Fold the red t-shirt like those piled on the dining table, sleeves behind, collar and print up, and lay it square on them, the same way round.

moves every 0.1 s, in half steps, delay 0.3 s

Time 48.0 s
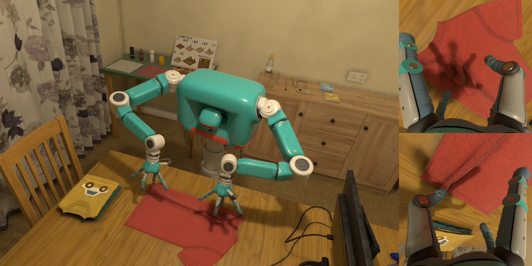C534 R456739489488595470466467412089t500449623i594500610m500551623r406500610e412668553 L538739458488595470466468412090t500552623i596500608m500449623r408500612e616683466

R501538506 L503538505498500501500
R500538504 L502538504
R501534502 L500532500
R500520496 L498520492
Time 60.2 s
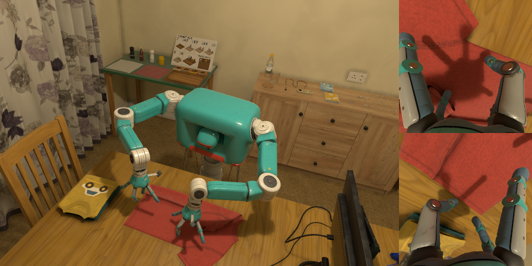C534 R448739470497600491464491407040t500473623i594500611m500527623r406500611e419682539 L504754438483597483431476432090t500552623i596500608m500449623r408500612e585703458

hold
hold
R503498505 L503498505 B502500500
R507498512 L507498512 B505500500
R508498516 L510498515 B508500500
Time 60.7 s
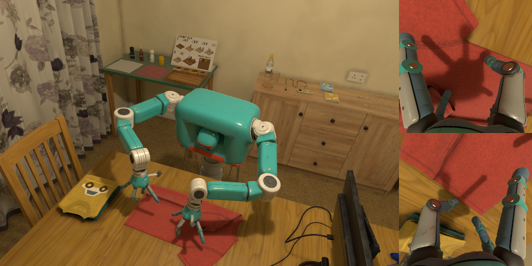C534 R448739470497600492464491407040t500473623i594500611m500527623r406500611e419682539 L504754438483597483431476432090t500552623i596500608m500449623r408500612e585703458

R510498519 L512498519 B511500500
R512498523 L512498523 B512500500
R509498522 L509500522 B511500500
R509496518 L510498519 B510500500
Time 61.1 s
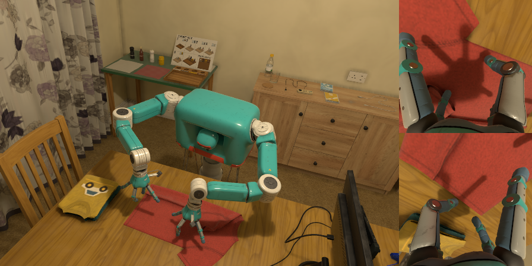C534 R449739470497600491464491407040t500473623i594500611m500527623r406500611e418682539 L504754438483597483431476432090t500552623i596500608m500449623r408500612e585703456

R507496512 L507496512 B507500500
R504498507
L502496504
L502496504
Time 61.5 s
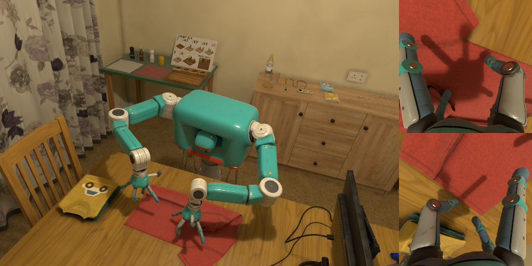C534 R448739470497600491464491407040t500473623i594500611m500527623r406500611e413682536 L504754439483597483431476432090t500552623i596500608m500449623r408500612e586704452

hold
hold
hold
R498498496t500504500m500497500 L502484495502496499500t500494500m500505500
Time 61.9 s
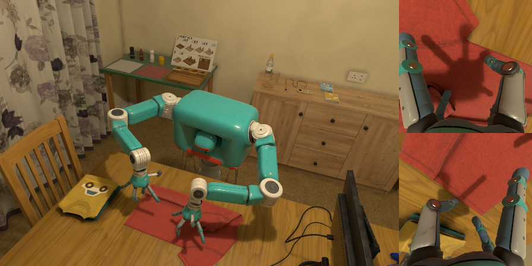C534 R448739470497600491464491407040t500473623i594500611m500527623r406500611e413682536 L504754439483597483431476432090t500552623i596500608m500449623r408500612e586704451

R494500489502500499500t500504499i502500498m500495499r498500498 L501474488503494496500t500487500m500512500
R493500483t500512495i501500500m500484494r499500499 L502466483503492496500m500512500
R492500481502500499500t500503499i503500498m500497499r497500498 L503466480504492495500t500491500m500512500
R492502481502500499500t500508497i501500499m500490496r499500499 L503470476504490495500t500499500m500502500
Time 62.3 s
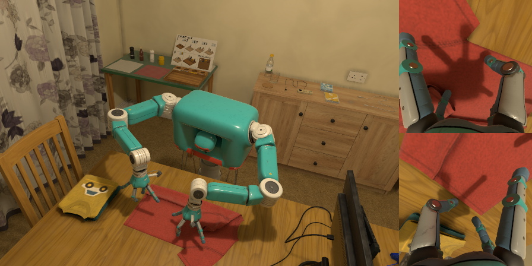C534 R448739469497600492464491407039t500474623i594500611m500526623r406500611e413682536 L504753438483597484432477431088t500551623i596500608m500449623r408500612e586703451

R490504481502500499500t500495502i502500498m500506503r497500497 L504478473504488495500t500492499i498500502m500512498r497500497
R492506480502500499500t500496502i502500498 L507488469504488495500t500497500i501500500m500503500r496500496
R492508480503500501500r498500498 L509492466507486496500t500495500m500505500
R492508480504500500500 L514496461507486496500t500495499i499500500m500507499
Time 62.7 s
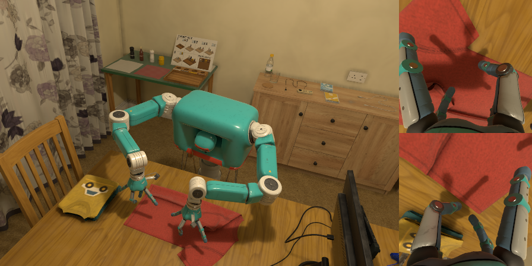C534 R446740466498600493463493407022t500482621i595500610m500517620r406500611e415683533 L505747433488598486435481426064t500539623i596500608m500462623r408500612e583699450

R492510480 L514496459505486497500t500485496i497500503m500521493r498500499
R492510480502500499500 L515496456505486497500t500497500i501500499m500504500r496500496
R491512482502500499500 L517496455507484496500t500503502i503500497m500495502r497500497
R493512483502500499500 L517496455506484495500i503500497r497500497
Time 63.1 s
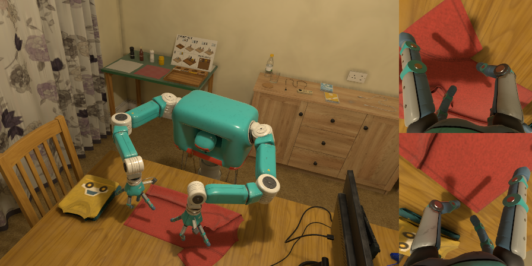C534 R444742461498600496463496407031t500478623i594500610m500522623r404500609e419685530 L507746426492599490443487419053t500534623i596500609m500467623r408500612e581697450

R494512485502500499500 L518496457504486495500t500504501i503500497
R495512487 L515496460505488497500i502500498
R495514487 L513498464505488497500
R496516488501500502500 L508506469504490498500
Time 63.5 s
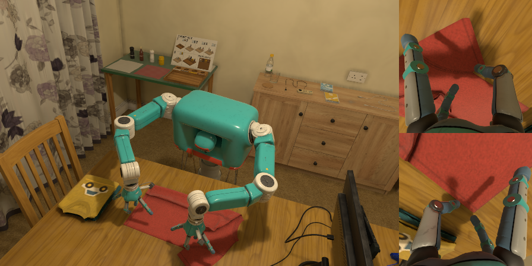C534 R442745457499600498463498407031t500478623i595500610m500522623r404500608e423687527 L510746416496600494452493413047t500531623i594500611m500471623r405500610e578696451

R494518489 L507514471502492499500i502500498
R495516491502500499500 L508522476502494499500
R496516493 L507526478502496499500
R499514494 L504526482502496499500i502500498
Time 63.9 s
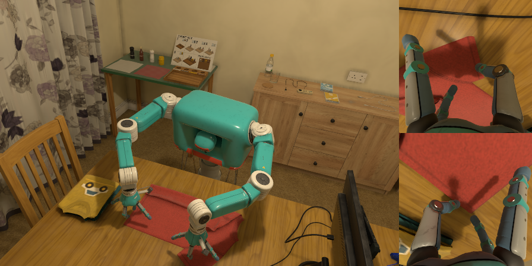C534 R441749454500600499463499407031t500478623i595500610m500522623r404500608e427689525 L513747408499600498459497409051t500532623i593500611m500468623r404500609e573694451

R500512496 L503522485
R499506498 L503512492
L501502497i502500498
hold
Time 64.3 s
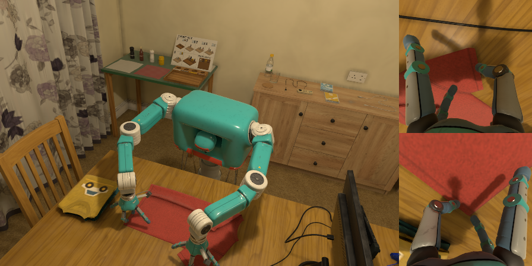C534 R440753452500600500463500407031t500478623i595500610m500522623r404500608e431692523 L514752403499600500463500407051t500532623i593500612m500468623r404500609e568696453

Li502500498
hold
hold
R501494502
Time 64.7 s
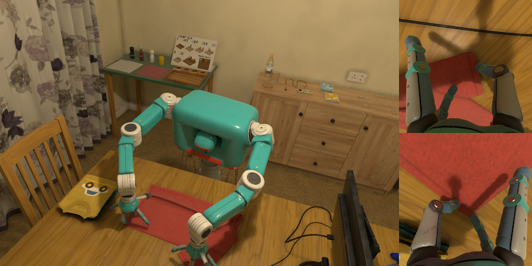C534 R440754451500600500463500407031t500478623i595500610m500522623r404500608e431692523 L514754402500600500463500407051t500532623i591500613m500468623r404500609e566696454

R503494501
hold
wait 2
R501500502 L504500503
R501504502 L504504503
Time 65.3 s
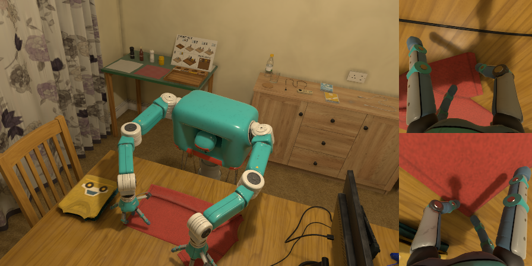C534 R440754451500600500463500407031t500478623i595500610m500522623r404500608e431692522 L514754402500600500463500407051t500532623i590500614m500468623r404500609e566696454

R502508499 L506510503
R502508499 L505510504
R503508501 L506510503
R503508501 L506508503
R503508501 L506508503
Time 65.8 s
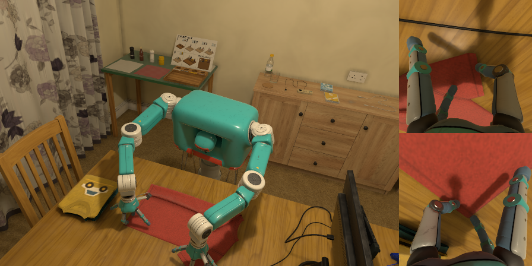C534 R440755451500600500463500407031t500478623i595500610m500522623r404500608e432693522 L515756402500600500463500407051t500532623i590500614m500468623r404500609e567697453

R503506501 L504508503
hold
hold
L501496502
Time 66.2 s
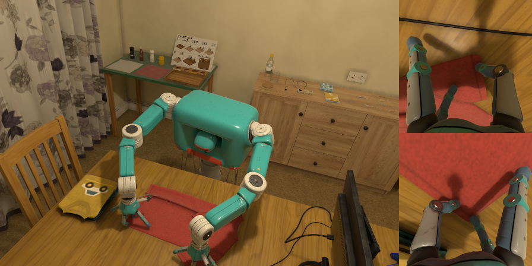C534 R441758451500600500463500407031t500478623i595500610m500522623r404500608e433694522 L516758403500600500463499407051t500532623i590500614m500468623r404500609e569698453

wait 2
R500498500 L501500502
R500500500 L501502502
L501502502
Rt500499500
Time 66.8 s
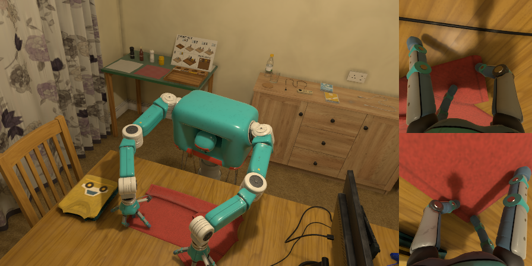C534 R441758451500600500463500407031t500478623i595500610m500522623r404500608e433695522 L516759403500600500463499407051t500532623i590500614m500468623r404500609e569699453

Rt500499501
hold
Lm500499500
L501500502
L500502500
L500502500
hold
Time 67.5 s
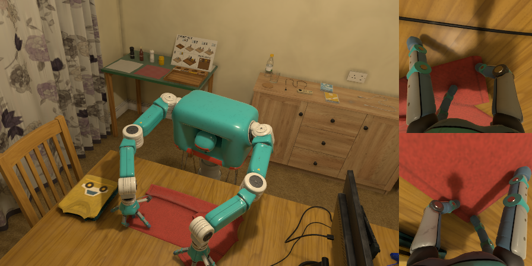C534 R441758451500600500463500407031t500478623i595500610m500522623r404500608e433695522 L517760403500600500463499407051t500532623i590500614m500468623r404500609e569699453

hold
R502500504t500505500i501500499m500496500 L502502504t500495500i506500495m500504500
hold
R502500504t500505500 L503500505t500495500
R502500504t500505500m500496500 L503500505t500495500m500504501
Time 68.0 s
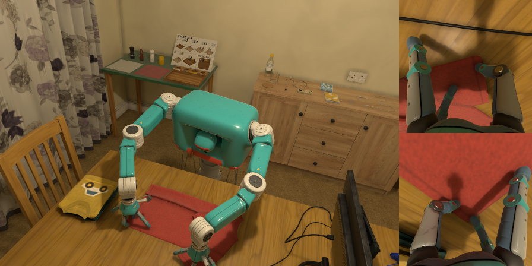C534 R441758451500600500463500407031t500478623i595500610m500522623r404500608e434695522 L516760403500600500463500407051t500532623i590500614m500468623r404500609e568699453

R500500504t500505500i502500498m500496500 L503500505t500495500
R500498504t500505500m500496500 L503500505t500495500m500504501
R500498504t500505500m500495500 Lt500495500m500504500
R502500504t500505500m500495500 L503502505t500495500m500505500
